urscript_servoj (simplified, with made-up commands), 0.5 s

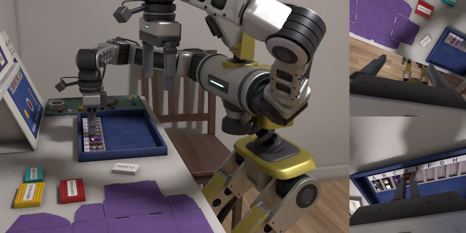R joints 99 33 -90 95 -82 94 -108, 456 -124 36, 0 0 -100, -17 -98 0, 11. L joints 145 41 -108 91 -49 108 -130, 378 205 263, 0 0 -100, 0 -100 0, 110. Torso joints 226. Base. Camera 674 960 456, -39 -86 -33, -92 40 2
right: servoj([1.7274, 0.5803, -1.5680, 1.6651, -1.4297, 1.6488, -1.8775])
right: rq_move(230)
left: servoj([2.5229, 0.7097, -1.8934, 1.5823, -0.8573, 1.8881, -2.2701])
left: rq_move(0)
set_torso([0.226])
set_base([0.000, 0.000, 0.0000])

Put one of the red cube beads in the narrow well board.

right: servoj([1.7270, 0.5827, -1.5940, 1.6719, -1.4336, 1.6218, -1.8766])
right: rq_move(195)
left: servoj([2.5221, 0.7109, -1.8939, 1.5851, -0.8580, 1.8862, -2.2693])
